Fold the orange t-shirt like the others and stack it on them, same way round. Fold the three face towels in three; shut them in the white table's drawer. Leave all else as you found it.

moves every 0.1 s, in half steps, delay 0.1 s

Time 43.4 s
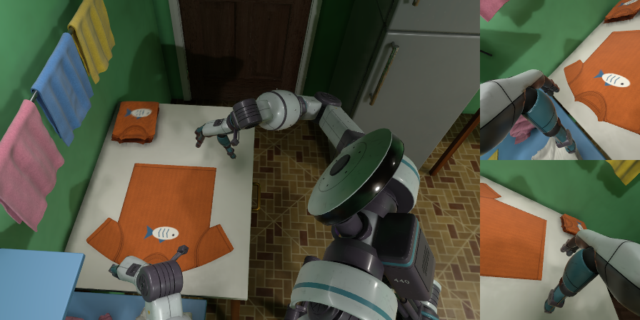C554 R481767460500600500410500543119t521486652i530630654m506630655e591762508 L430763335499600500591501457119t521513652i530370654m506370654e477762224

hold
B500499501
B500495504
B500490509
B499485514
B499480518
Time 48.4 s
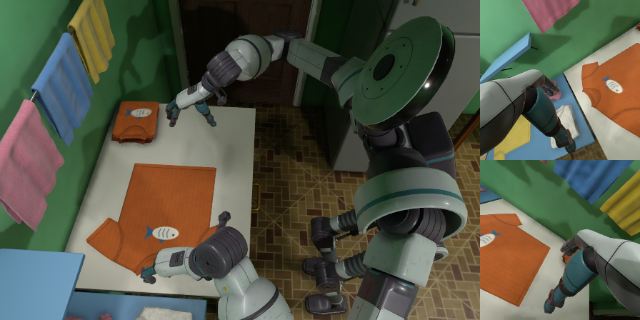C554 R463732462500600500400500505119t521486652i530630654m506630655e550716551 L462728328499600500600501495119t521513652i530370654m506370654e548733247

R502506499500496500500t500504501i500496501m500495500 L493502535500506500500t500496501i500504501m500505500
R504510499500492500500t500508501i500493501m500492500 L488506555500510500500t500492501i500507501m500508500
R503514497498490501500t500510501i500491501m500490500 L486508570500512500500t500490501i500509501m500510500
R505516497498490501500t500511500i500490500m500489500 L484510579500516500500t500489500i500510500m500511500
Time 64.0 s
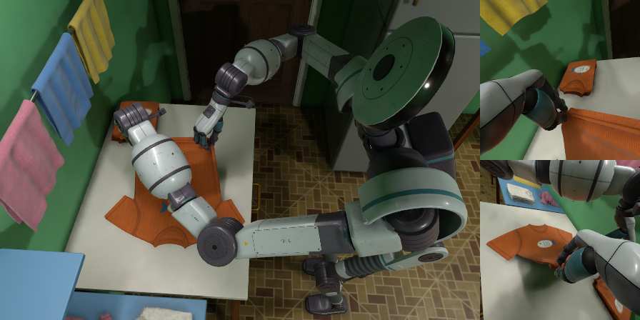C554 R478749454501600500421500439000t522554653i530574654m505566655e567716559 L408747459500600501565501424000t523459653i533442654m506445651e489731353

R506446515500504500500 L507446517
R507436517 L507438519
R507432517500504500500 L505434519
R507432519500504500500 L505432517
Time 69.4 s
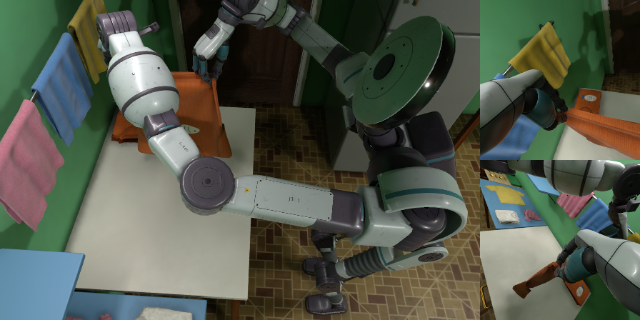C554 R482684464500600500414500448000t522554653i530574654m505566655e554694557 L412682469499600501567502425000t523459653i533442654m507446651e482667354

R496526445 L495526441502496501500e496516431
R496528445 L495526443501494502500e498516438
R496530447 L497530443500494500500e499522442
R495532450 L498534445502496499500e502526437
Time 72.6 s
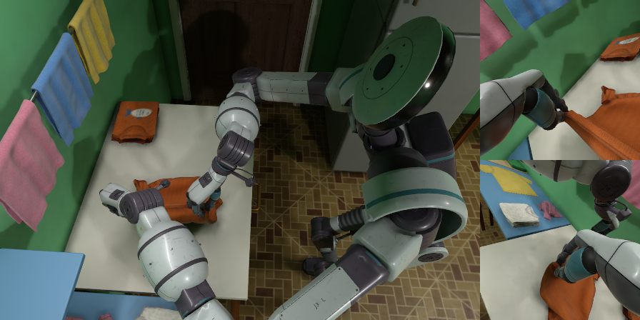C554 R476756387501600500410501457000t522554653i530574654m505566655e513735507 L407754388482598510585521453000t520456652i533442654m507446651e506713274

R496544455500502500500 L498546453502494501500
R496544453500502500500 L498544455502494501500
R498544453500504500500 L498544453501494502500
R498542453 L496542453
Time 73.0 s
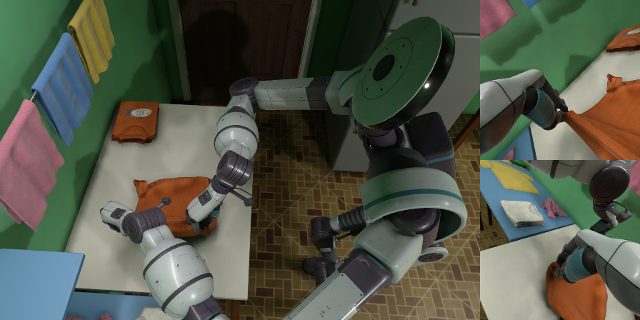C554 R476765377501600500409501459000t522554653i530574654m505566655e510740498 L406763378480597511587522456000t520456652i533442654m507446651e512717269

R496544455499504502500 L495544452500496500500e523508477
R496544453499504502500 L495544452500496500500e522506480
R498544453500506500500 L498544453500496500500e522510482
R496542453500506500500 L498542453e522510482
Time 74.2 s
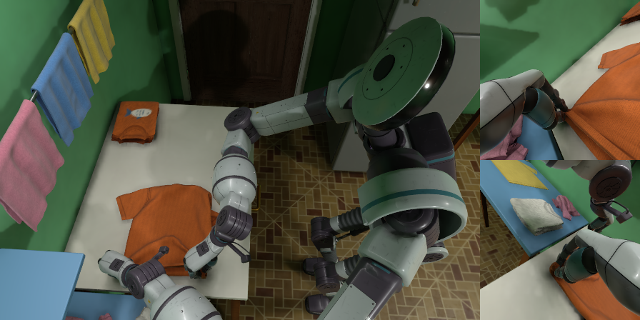C554 R474786349500600500406500465000t522554653i530573654m505566655e507749473 L404784350479597510589523460000t520456652i533442654m507446651e523720258

hold
hold
hold
hold
hold
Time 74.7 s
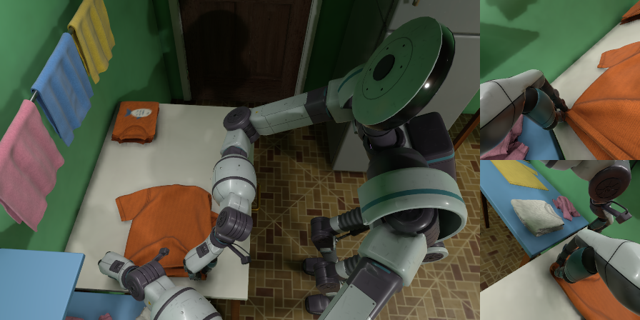C554 R474786349500600500406500465000t522554653i530573654m505566655e507749473 L404784350479597510589523460000t520455652i533441654m507446651e523720258

hold
Lt504477492
Rt502518492i499489496m501495497 Lt504483494i496510495m500497500
Rt500497498i499501499m501508499 Lt502499499i498494500m499483503
Rt500480500i499512500m501516500 Lt502515501i499476501m499470503
Rt499473501i500515501m500521500 Lt503521503i499473501m500476503
Rt500475501i500514501m500516500 Lt501517502i499477500m500486501
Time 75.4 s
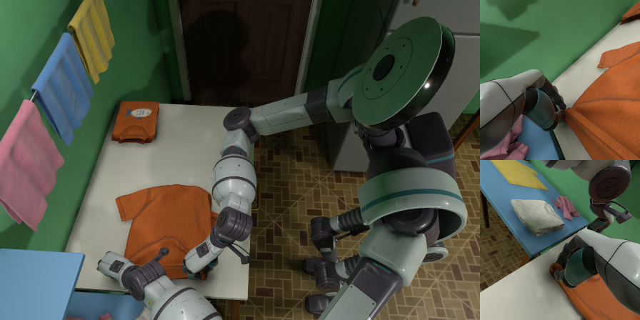C554 R474786349500600500406500465024t522538653i530583654m506581654e507749473 L404784350479597510589523460025t521466653i531421655m506419654e523720258

Rt500488501i500506501m500508500 Lt500507500m500492500
Rt500497500i500501500 Li500497500
hold
hold
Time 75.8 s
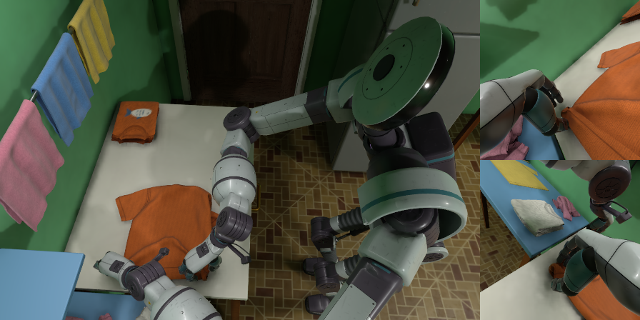C554 R474786349500600500406500465042t521527653i530589655m506589654e507749473 L404784350479597510589523460041t521473653i530411655m506412654e523720258

Li500501500
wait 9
R500486494t500498500i500503500m500503500e482474496 L499488496t500503500i500497499m500497500
R501468489t500496500i500504500m500504500e469448494 L500472492t500504500i500496499m500495500
R505446486m500504500e468446488 L500452485i500496500
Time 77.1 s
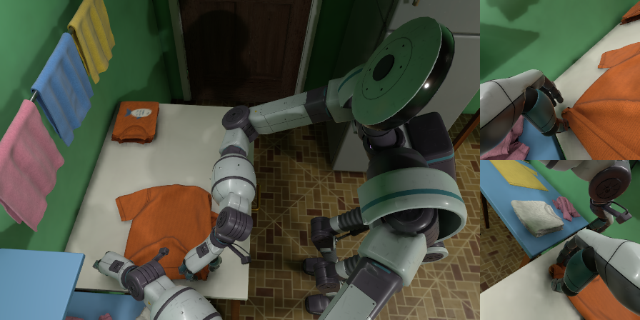C554 R473784348500600500406500465044t521526653i530590655m506590654e506747473 L404783349479597510589523460044t521474653i530410654m506410654e523720258

R508434490e474456486 L506442482
R513428503e469438500 L517436479499500498500
R518428520e472430518 L529434478
R523442546 L542442478497500495500
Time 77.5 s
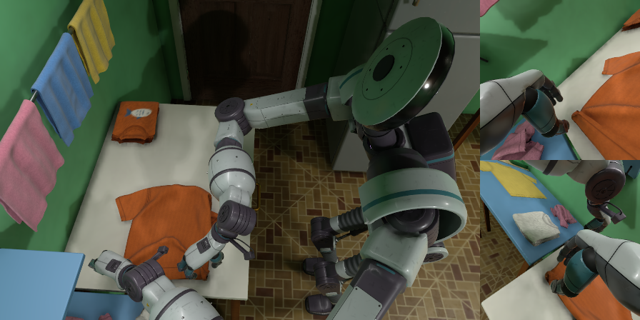C554 R476769348500600500406500465049t521523653i530593655m506593654e498732473 L407769345480597509589522460050t521477653i530407655m506407654e527712253

R525458564 L554458484496502493500
R523470577 L559468488495504491500
R524476581 L560476486495502491500
R524482583 L563480487497502490500e532474473
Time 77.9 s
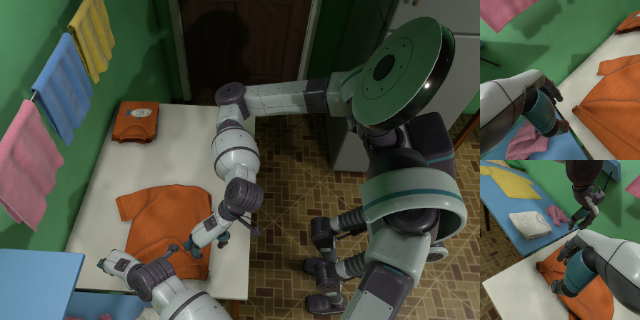C554 R481761363500600499406499465050t521523653i530593655m506593654e500727487 L419762341485599506589517458050t521477653i530407655m506407654e534707246

R524486583 L563484487497504490500e531474475
R526488582 L565486489495504491500e535478474
R526490582 L567488488496502493500e535480476
R526490582 L568490490498502492500
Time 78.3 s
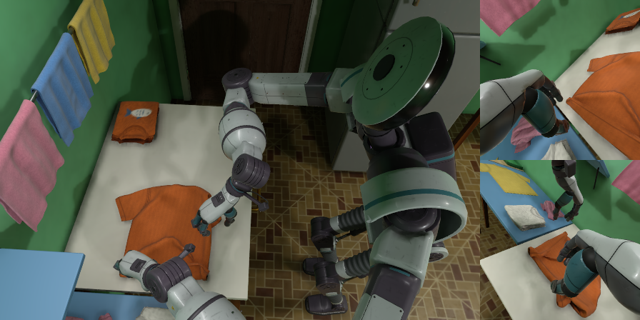C554 R486758380499600499406499465050t521523653i530593655m506593654e507725504 L433759339490599504589511456050t521477653i530407655m506407654e541702241

R526492582502502499500 L569492488497504490500
R526494582502504499500 L569494488495504491500
R526494582501506498500 L572494489496504493500
R528496582501506498500 L572496491498504492500
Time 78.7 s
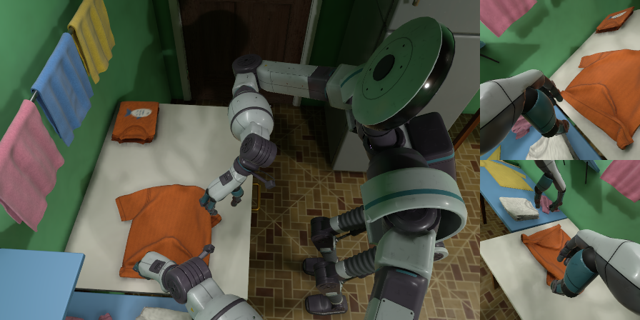C554 R491757395499600500406499466050t521523653i530593655m506593654e514723517 L446757336494600502589506455050t521477653i530407655m506407654e548700237

R528496582500506500500 L570494490498504492500
R521498569500506500500 L568496490
R510498539501504498500 L560498492498502494500
L536500495
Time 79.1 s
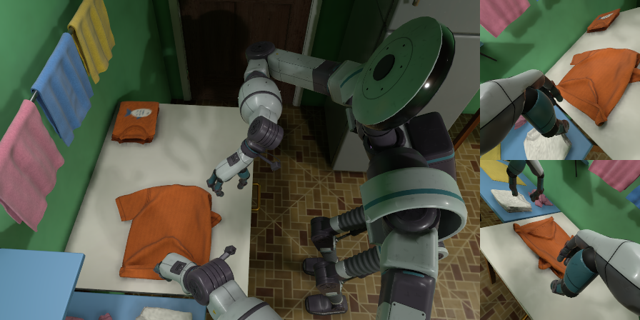C554 R497756411500600499405499470050t521523653i530593655m506593654e527720534 L463756334498600501588502452050t521477653i530407655m506407654e559697232

R498502499 L512502497
hold
hold
hold
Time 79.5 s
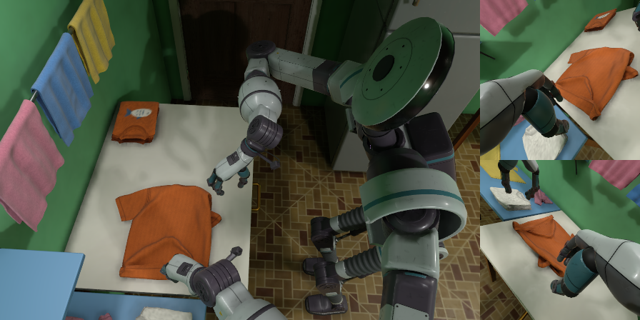C554 R496756411501600500404501470050t521523653i530593655m506593654e527720533 L464756334499600501588501452050t521477653i530407655m506407654e560696231

hold
R498500501 L498500501
R496500501 L496500501 B499501500
R493500506 L493500506 B497502500
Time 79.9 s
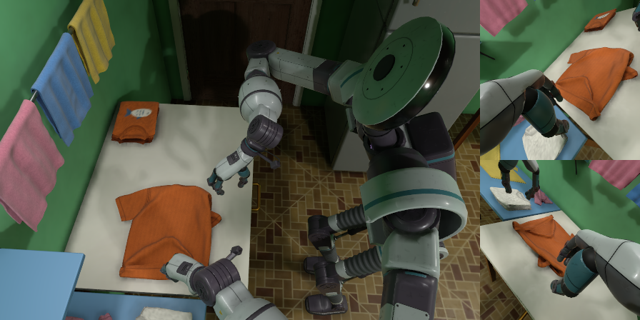C554 R496756411500600500404500470050t521523653i530593655m506593654e527719534 L464756334499600501588501452050t521477653i530407655m506407654e560696231

R492500508 L492500508 B496503500
R490498511 L490500511 B494505500
R489500513 L489500511 B493506500
R487500514 L485500514 B492507500
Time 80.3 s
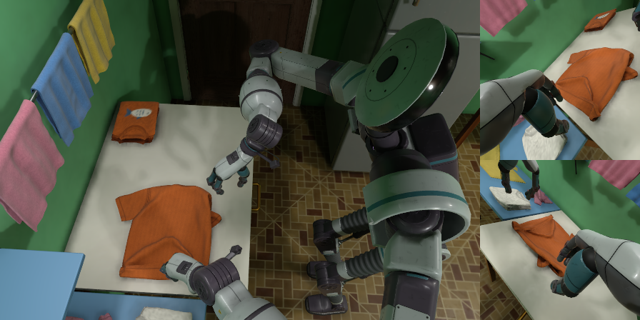C554 R496756411500600500404501470050t521523653i530593655m506593654e531718534 L464756335499600501588501452050t521477653i530407655m506407654e559698231

R483500515 L483500515e473500514 B491508500
R480500520 L480500520 B490509500
R479498522 L478498520 B489510500
R479498522 L479500522 B489511500
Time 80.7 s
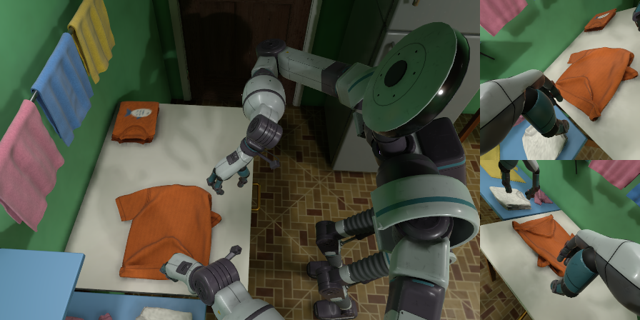C554 R496756411501600500405501470050t521523653i530593655m506593654e538717533 L464756334499600501588501452050t521477653i530407655m506407654e557698229

R479498522 L479500522 B488511500
R477500523 L477502523 B488511500
R477500523 L477500523498500501500 B488511500
R477500523 L478498525 B488511500
